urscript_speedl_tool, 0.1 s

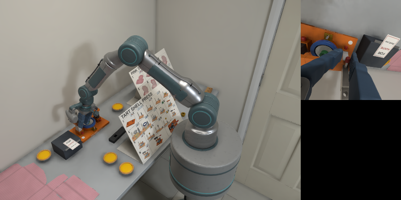R -397 1010 1106, -30 95 0, -57 -18 -80, 24. Base. Camera 1119, 0 60 80, 100 0 0

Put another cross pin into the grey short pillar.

speedl(in_tool([0.003, 0.016, -0.001, 0.00, 0.00, 0.00]), a=5)
rq_move(188)
set_base([0.000, 0.000, 0.00])
